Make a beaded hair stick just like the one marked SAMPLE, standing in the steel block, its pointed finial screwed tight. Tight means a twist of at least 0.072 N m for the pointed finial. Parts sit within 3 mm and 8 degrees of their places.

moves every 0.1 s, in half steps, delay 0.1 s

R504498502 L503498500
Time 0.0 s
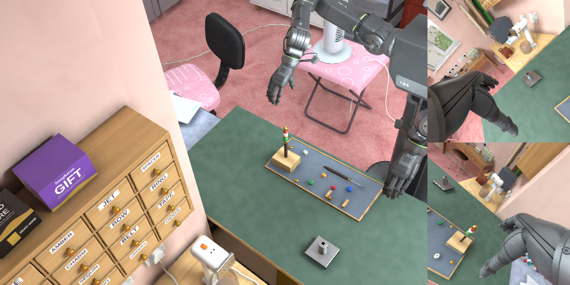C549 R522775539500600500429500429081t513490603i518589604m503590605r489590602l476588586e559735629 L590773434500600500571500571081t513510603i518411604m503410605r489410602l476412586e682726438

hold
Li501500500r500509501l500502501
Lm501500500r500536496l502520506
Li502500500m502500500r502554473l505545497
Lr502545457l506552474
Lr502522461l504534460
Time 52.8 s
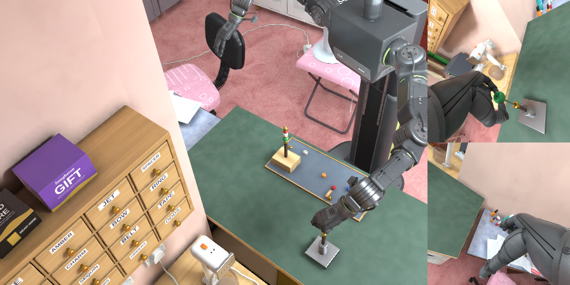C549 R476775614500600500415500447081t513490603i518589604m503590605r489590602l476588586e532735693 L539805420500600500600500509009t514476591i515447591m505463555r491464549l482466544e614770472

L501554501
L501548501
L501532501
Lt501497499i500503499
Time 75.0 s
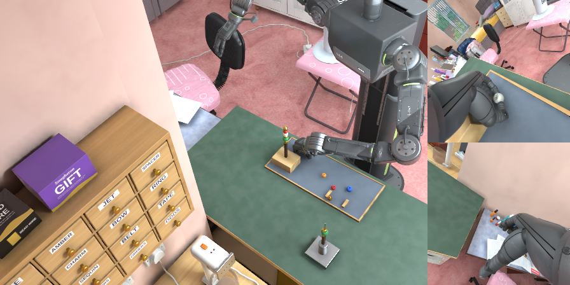C549 R476775614500600500415500447081t513490603i518589604m503590605r489590602l476588586e531735693 L540853529500600500545500411006t514475590i515449591m506464559r492466553l482467548e616797481

Lr500500498l500500498
Lm500500497r500500498l500500498
hold
Lr500499498l500499499
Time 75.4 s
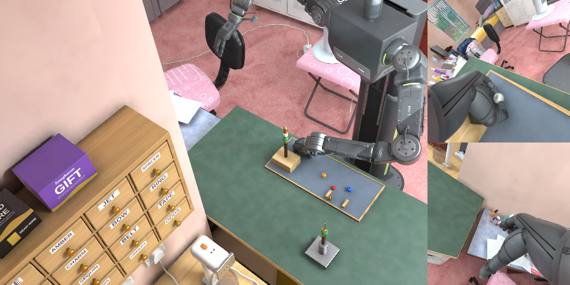C549 R476775614500600500415500447081t513490603i518589604m503590605r489590602l476588586e532735693 L540853529500600500545500411006t515475590i515449591m506463556r492466551l482467545e616797481

L501492501
L501478501
L503462497499498501500
L507452490499494501500m500499499r499499499l500499499
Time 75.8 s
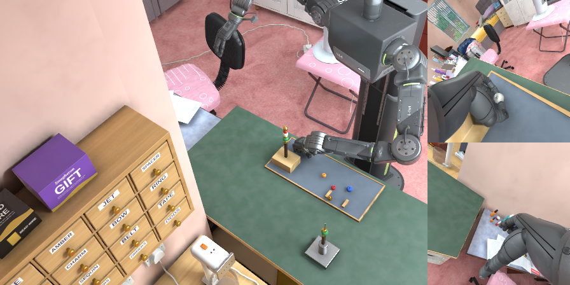C549 R476775614500600500415500447081t513490603i518589604m503590605r489590602l476588586e532735693 L540851529500600500545500411006t515475590i515449591m506463555r492465549l482466545e616797480

L518446472500488500500
L530442447500480500500
L543442421500472500500
L554444402500468500500
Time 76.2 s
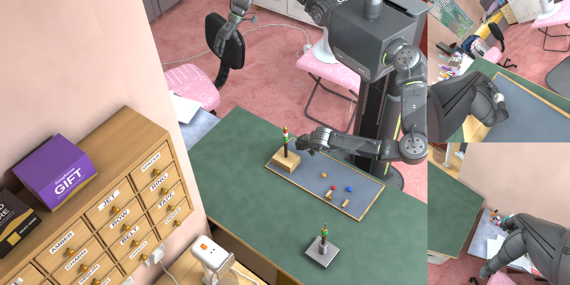C549 R475775614500600500415500447081t513490603i518589604m503590605r489590602l476588586e531735693 L543842524500600499552500415007t515475590i515449591m506462554r491464548l482465544e620792477

L558446393501466499500
L558446390501466499500
L553448387500466500500
L546446385500464500500
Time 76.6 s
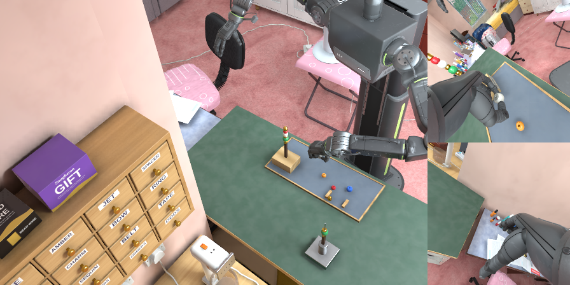C549 R476775614500600500415500447081t513490603i518589604m503590605r489590602l476588586e531735693 L552833506500600500568500426007t515475590i515449591m506462554r491464548l482465544e636784473

L533446381500464500500e558446497
L519444377500464500500
L504442376500464500500
L489442378500464500500
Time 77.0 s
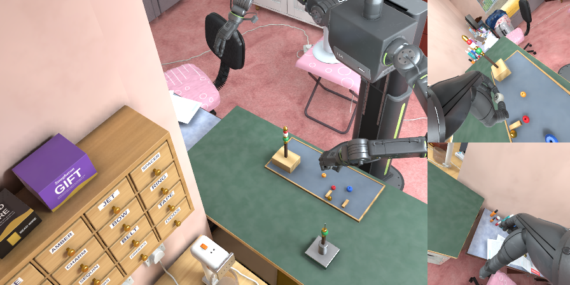C549 R476775614500600500415500447081t513490603i518589604m503590605r489590602l476588586e531735693 L556824486500600500581500442007t515475590i515449591m506462554r491464548l482465544e647775472

L479442379500464500500
L472444380499466499500
L468444382499466499500
L467444383497466500500
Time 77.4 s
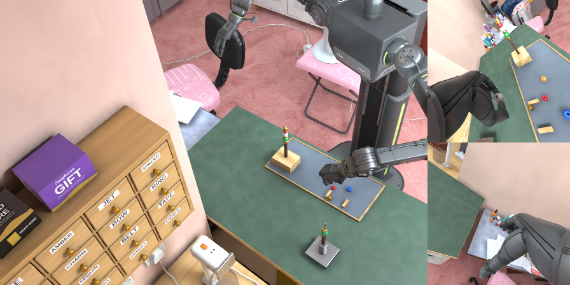C549 R476775614500600500415500447081t513490603i518589604m503590605r489590602l476588586e531735693 L552814466500600501591500459007t515475590i515449591m506462554r491464548l482465544e646772472

L467444383497464500500
L467444380497464500500
L467442380499464501500
L467444380497464500500
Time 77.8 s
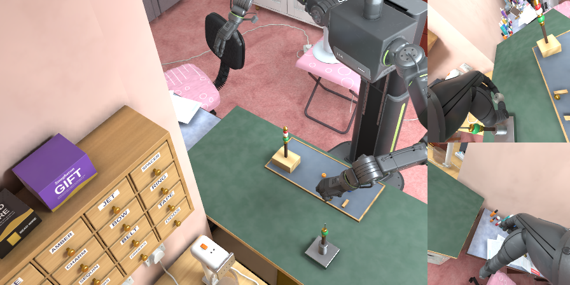C549 R476775614500600500415500447081t513490603i518589604m503590605r489590602l476588586e531735693 L546805446500600501598500479007t515475590i515449591m506462554r491464548l482465544e636772470

L468448384497466500500
L469456392497466500500
L474470412497470500500
L482488440497476500500
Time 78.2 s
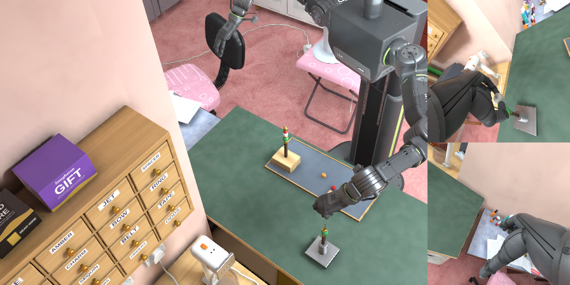C549 R476775614500600500415500447081t513490603i518589604m503590605r489590602l476588586e531735693 L541797426499600501600501498007t515475590i515449591m506462554r491464548l482465544e621768470

L490498466496484498500
L495502483496490498500
L497502491
hold
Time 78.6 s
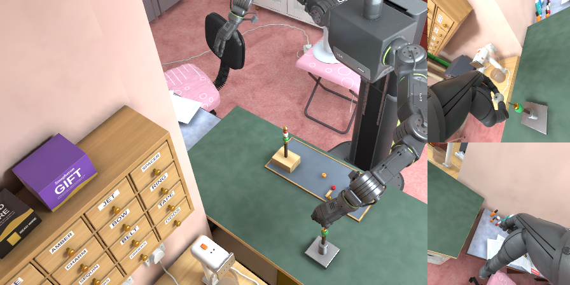C549 R476775614500600500415500447081t513490603i518589604m503590605r489590602l476588586e531735694 L539797420500600500600500507007t515475590i515449591m506462554r491464548l482465544e613765472

hold
L501500501
hold
hold
hold
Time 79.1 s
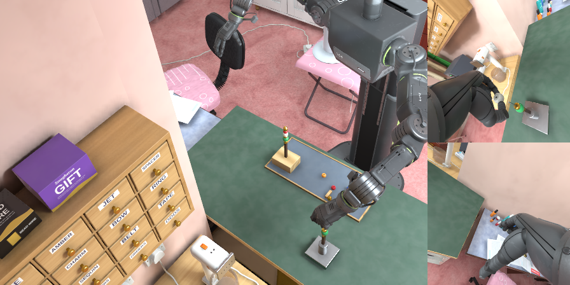C549 R476775614500600500415500447081t513490603i518589604m503590605r489590602l476588586e531735694 L538797419500600500600500508007t515475590i515449591m506462554r491464548l482465544e612765472

hold
L501498504
hold
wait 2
L504508504
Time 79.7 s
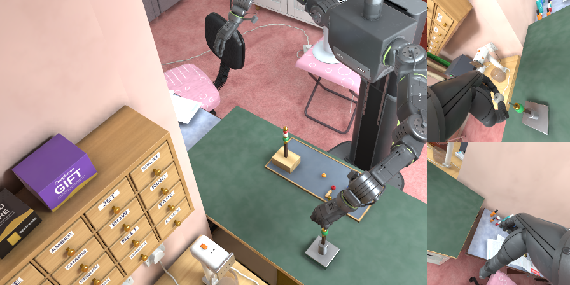C549 R476775614500600500415500447081t513490603i518589604m503590605r489590602l476588586e532735693 L538797420500600500600500508007t515475590i515449591m506462554r491464548l482465544e612765472

L505516506
L505524506
L504524504e508506500
L504524504
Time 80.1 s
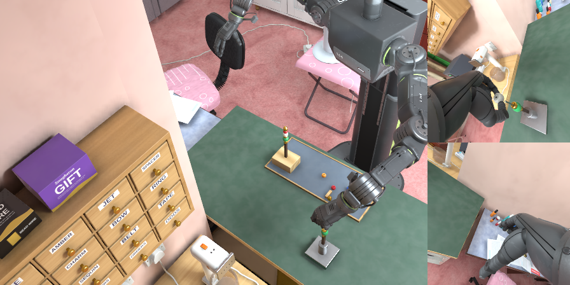C549 R476775614500600500415500447081t513490603i518589604m503590605r489590602l476588586e531735693 L539800420500600500600500508007t515475590i515449591m506462554r491464548l482465544e614767472

L503522503
L503526503
L501534501
L501540501
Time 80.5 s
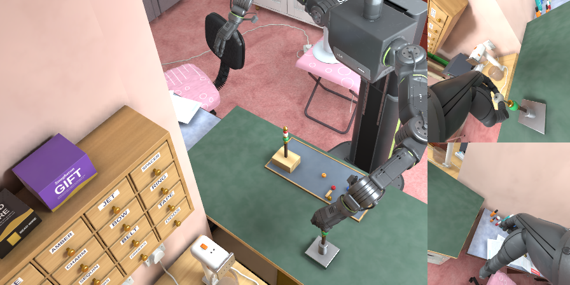C549 R476775614500600500415500447081t513490603i518589604m503590605r489590602l476588586e532735693 L539804420500600500600500508007t515475590i515449591m506462554r491464548l482465544e615768471

L501540501
L501530501
Lt500497499
L501504501500498500500t500499500i500501500
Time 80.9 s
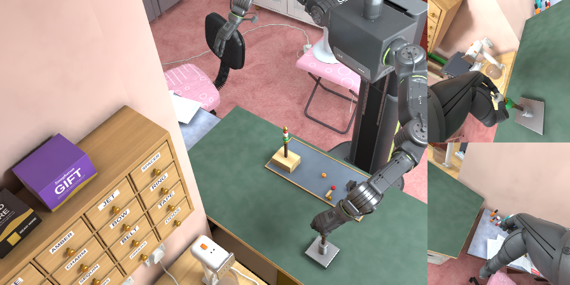C549 R476775614500600500415500447081t513490603i518589604m503590605r489590602l476588586e532735693 L539810420500600500600500508007t515475590i515449591m506462554r491464548l482465544e615771472

Lt500501500i500499500
L504498502t500502500
Lt500502500i500498500
Lt500503500i500497500
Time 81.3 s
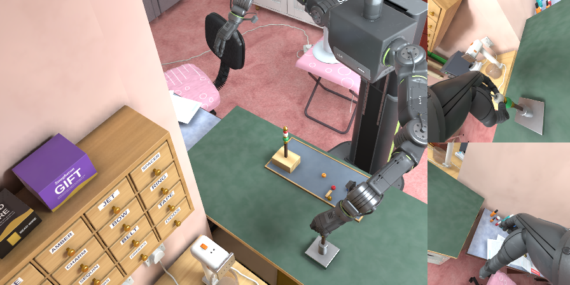C549 R476775614500600500415500447081t513490603i518589604m503590605r489590602l476588586e532735693 L539811420500600500600500509009t515477590i515447592m506462554r491464548l482465544e615771472

Lt499504500i499496500
Lt499502500i499496500m500501503r500501502l500500501
Lm500500505r500502503l501502503
Lm500500505r500502503
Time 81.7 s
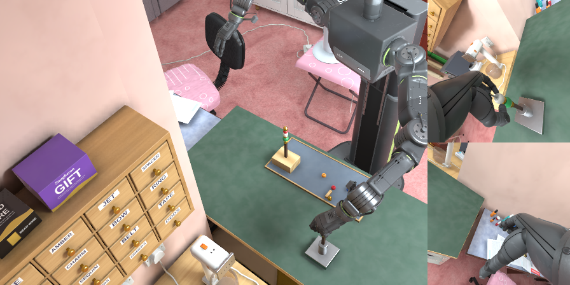C549 R476775614500600500415500447081t513490603i518589604m503590605r489590602l476588586e532735693 L539811420500600500600500509014t514480590i514443592m506463555r491465549l482465544e615771472

Li500499500m500500505r500502503l500501502
Lr500501502l500500501
Lm500500503l500500501
Lr500500502l500500501
Ll500500501
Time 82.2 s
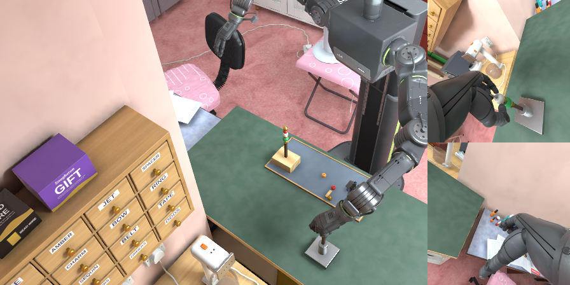C549 R476775614500600500415500447081t513490603i518589604m503590605r489590602l476588586e532735693 L539811420500600500600500509015t514480590i514442592m506463562r491467553l482467547e615771472

Ll500500501
Lr500499501l500500501
L501488501l500500501
L501470501r500499501l500500501
L503450506500504500500
L505434511500510500500l501500501
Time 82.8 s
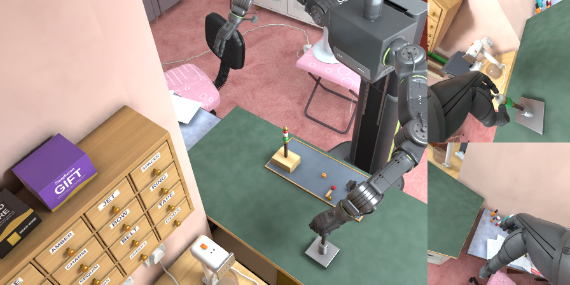C549 R476775614500600500415500447081t513490603i518589604m503590605r489590602l476588586e532735693 L539809420500600500600500509015t514480590i514442592m506463562r492466555l482467549e615770472

L511448529500520500500t500499500i500501500
L517480553500532500500
L523518574500540500500
L529546589501546501500
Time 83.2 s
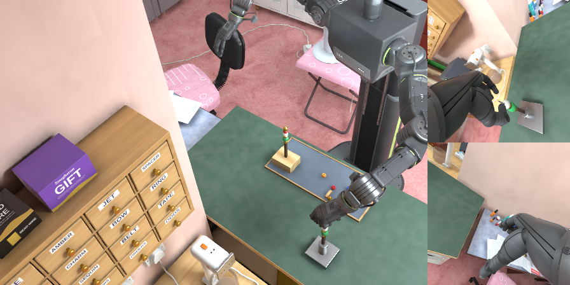C549 R476775614500600500415500447081t513490603i518589604m503590605r489590602l476588586e532735693 L540801424500600500600500499014t514479590i514442592m506463562r492466555l482467550e617768471

L533560596501548501500
L534566600503550500500
L534568603503550500500e552524503
L534568603503548500500
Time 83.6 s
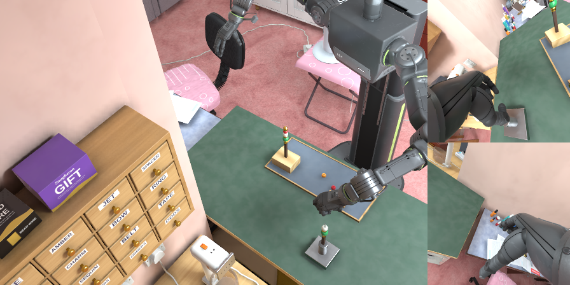C549 R476775614500600500415500447081t513490603i518589604m503590605r489590602l476588586e531735693 L545809438500600499596500473013t514479590i514443592m506463562r492466555l482467550e628774471

L534570603503548500500
L534570603503548500500
L532570601501550499500
L531568603501550499500
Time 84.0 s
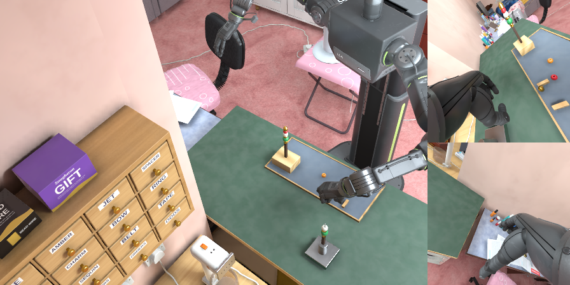C549 R476775614500600500415500447081t513490603i518589604m503590605r489590602l476588586e531735693 L550821455500600499585500448013t514479590i514443592m506463562r492466555l482467550e636777471

L531570603501548499500
L532570601503548500500
L531570594503546500500
L529568586503544500500
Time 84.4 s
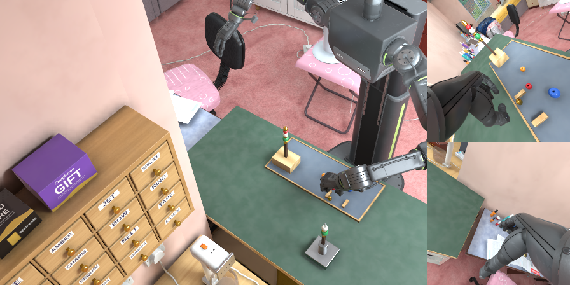C549 R476775614500600500415500447081t513490603i518589604m503590605r489590602l476588586e531735693 L555832471500600499568499426013t514479590i514443592m506463562r492466555l482467550e640780473

L522558567501538499500
L514546544500528500500
L509532524500518500500
L504518513500510500500
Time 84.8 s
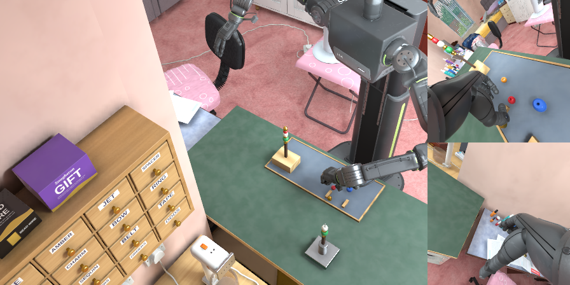C549 R476775614500600500415500447081t513490603i518589604m503590605r489590602l476588586e531735693 L559843483500600500549500413013t514479590i514443592m506463562r492466555l482467550e640785474

L504510507
hold
L501502501500502500500
L501500501
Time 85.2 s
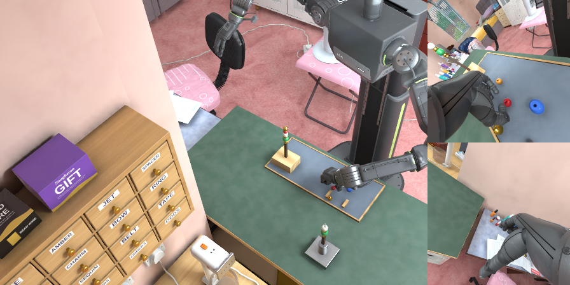C549 R476775614500600500415500447081t513490603i518589604m503590605r489590602l476588586e531735693 L560845485500600500545500411013t514479590i514443592m506463562r492466555l482467550e639786474

hold
hold
L500516500
L500532500
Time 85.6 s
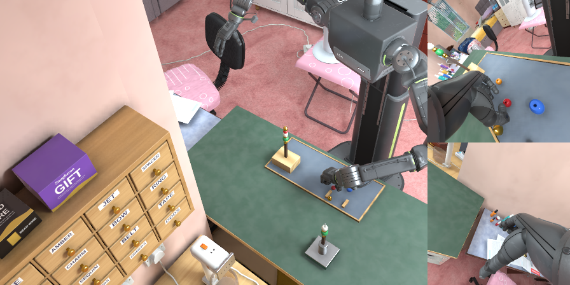C549 R476775614500600500415500447081t513490603i518589604m503590605r489590602l476588586e531735693 L560845485500600500545500411013t514479590i514443592m506463562r492466555l482467550e639786474

L500542500e490512504
L501538501
L501524501
hold
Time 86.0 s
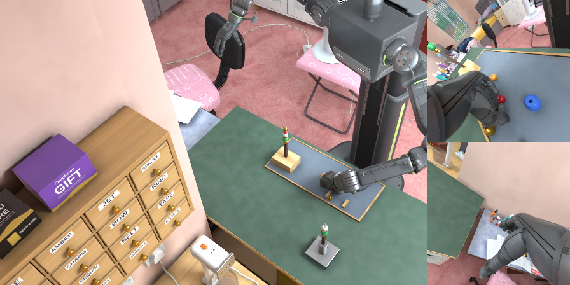C549 R476775614500600500415500447081t513490603i518589604m503590605r489590602l476588586e531735693 L559852485500600500545500411013t514479590i514443592m506463562r492466555l482467550e637788475

hold
L503500500t500498500i500503500
Lt501496500i501505500
hold
Lt500496500i500505500
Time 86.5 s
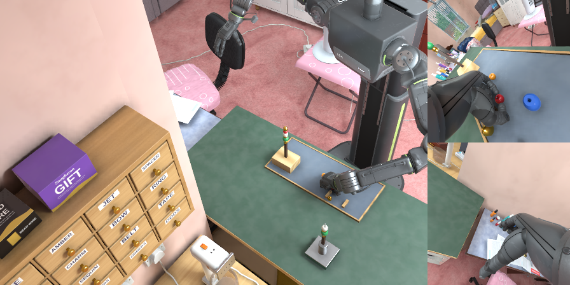C549 R476775614500600500415500447081t513490603i518589604m503590605r489590602l476588586e531735693 L559853485500600500545500411011t514477591i514445592m506463562r492466555l482467550e637788475

Li500505500
hold
Lt500501499i500501499
Lt501498498i501503498m500500497r500500498l500500498
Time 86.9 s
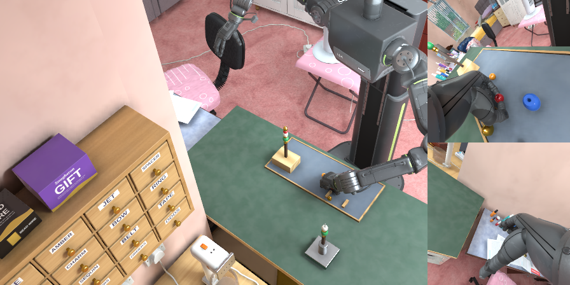C549 R476775614500600500415500447081t513490603i518589604m503590605r489590602l476588586e531735693 L559853485500600500545500411006t514475591i515449592m506463562r492466555l482467550e637788475

hold
Lt501496499i501504499r500500497
Lt500496499m500500497l500500498
Lr500500498
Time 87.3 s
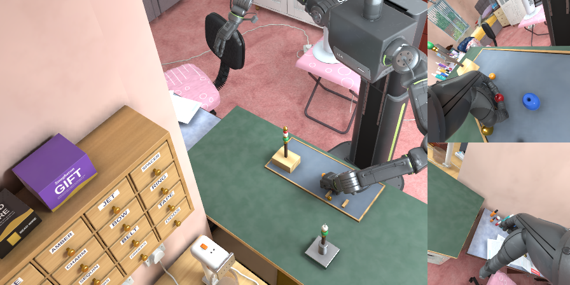C549 R476775614500600500415500447081t513490603i518589604m503590605r489590602l476588586e531735693 L559853485500600500545500411006t515475590i516450591m506463560r492466553l482467548e637788475

Li500504498m500500497r500500498l500500498
Lt500495498m500500497r500500498l500499498
hold
Lm500500498r500499498l500499498
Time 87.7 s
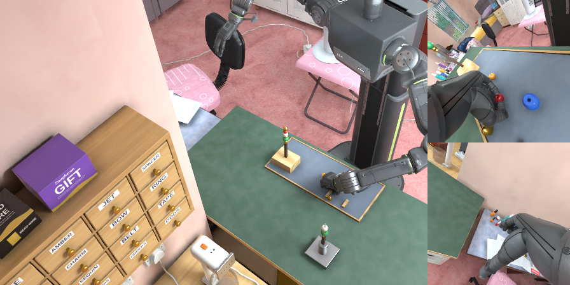C549 R476775614500600500415500447081t513490603i518589604m503590605r489590602l476588586e531735693 L559853485500600500545500411005t514474590i515450591m506463556r492466551l482467546e637788475

hold
L500500500
hold
Lt501496499r500499499
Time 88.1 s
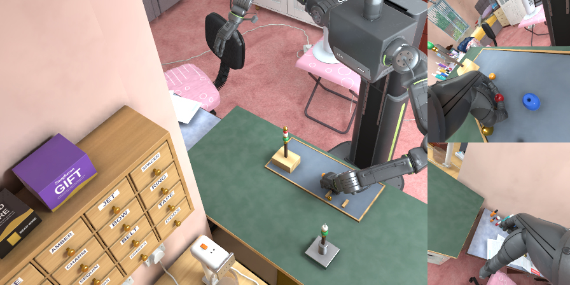C549 R476775614500600500415500447081t513490603i518589604m503590605r489590602l476588586e531735693 L559853485500600500545500411005t514474590i515450591m506463554r492466549l482466544e637788475

hold
hold
L501484501
L503466500501498501500
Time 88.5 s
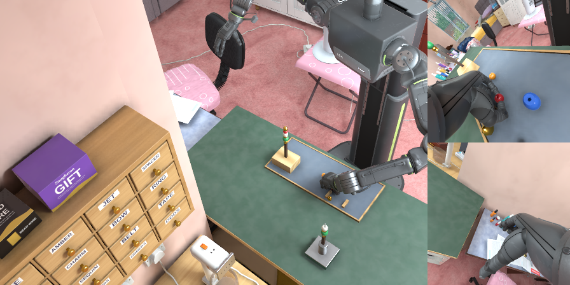C549 R476775614500600500415500447081t513490603i518589604m503590605r489590602l476588586e531735693 L559853485500600500545500411005t515474590i515450591m506463554r492465548l482466544e637788475

L501450499501494501500
L500442497500488500500
L497432489500476500500
L495422477500466500500
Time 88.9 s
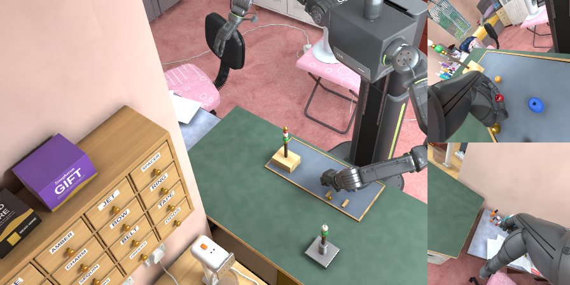C549 R476775614500600500415500447081t513490603i518589604m503590605r489590602l476588586e531735693 L559846484500600500547500412005t515474590i515450591m506463554r492465548l482466544e639786474

L490416460500458500500
L485416446500452500500
L479422429500450500500
L474428414501450501500
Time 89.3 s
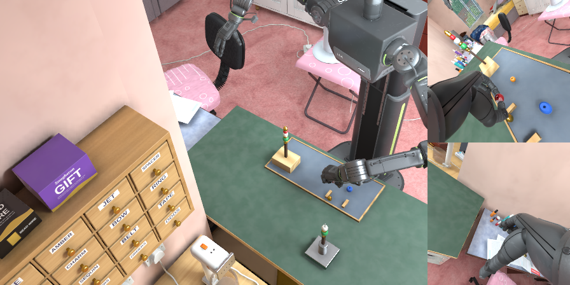C549 R476775614500600500415500447081t513490603i518589604m503590605r489590602l476588586e531735693 L558833479500600500565500424005t515474590i515450591m506463554r492465548l482466544e643780473

L473432404501450501500
L472434403500450500500
L472434403500450500500
L472436403497450500500e468480492
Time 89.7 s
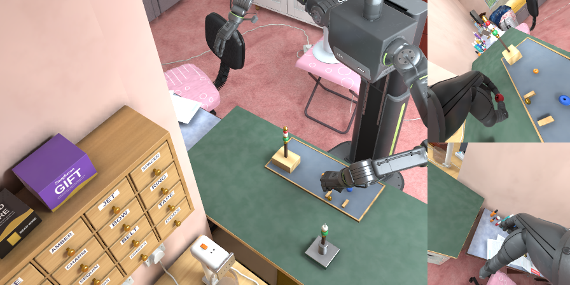C549 R476775614500600500415500447081t513490603i518589604m503590605r489590602l476588586e531735693 L553822464500600501584500446005t515474590i515450591m506463554r492465548l482466544e641777472

L470436402499450501500e462478492
L472436400497450500500
L472436400497450500500
L472436403497450500500
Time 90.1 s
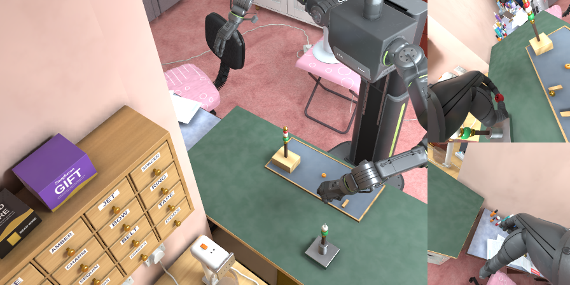C549 R476775614500600500415500447081t513490603i518589604m503590605r489590602l476588586e531735693 L547811447500600501596500472005t515474590i515450591m506463554r492465548l482466544e635774471

L472436403499450501500
L472440406497450500500
L474450414497454500500
L477462426497458500500
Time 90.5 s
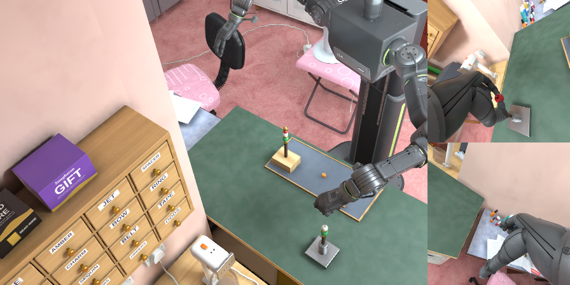C549 R476775614500600500415500447081t513490603i518589604m503590605r489590602l476588586e531735693 L542801431500600501600500501005t515474590i515450591m506463554r492465548l482466544e625770470

L483480447497466500500
L491494467497476500500
L496502484497484500500
L500504494
